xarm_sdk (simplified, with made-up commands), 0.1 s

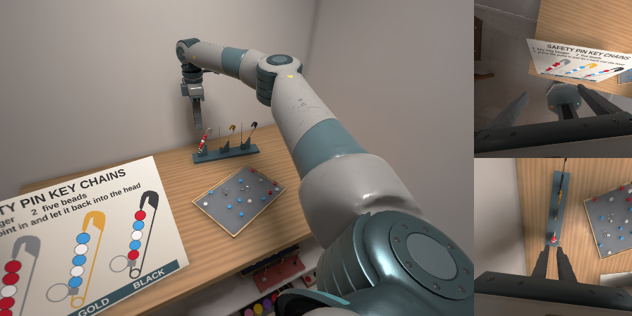R 736 -528 988, 0 0 -100, -85 52 0, 20. L 514 94 1172, 0 0 -100, 0 -100 0, 128. Base. Head -48 37. Camera 115 -66 1402, 54 -59 -60, -74 -67 0
right.set_servo_cartesian([735.8, -528.5, 987.7, -180.0, 0.1, -121.5])
right.set_gripper_position(130)
left.set_servo_cartesian([513.9, 94.3, 1171.9, -179.9, 0.1, 0.1])
left.set_gripper_position(850)
base.move(0.0, 0.0, 0.0)
head.move(-47.6, 36.9)

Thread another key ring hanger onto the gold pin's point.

right.set_servo_cartesian([707.9, -524.0, 1017.1, -179.9, 0.6, -120.5])
left.set_servo_cartesian([513.8, 94.2, 1171.9, -180.0, 0.1, 0.1])
base.move(0.0, -0.1, 0.0)
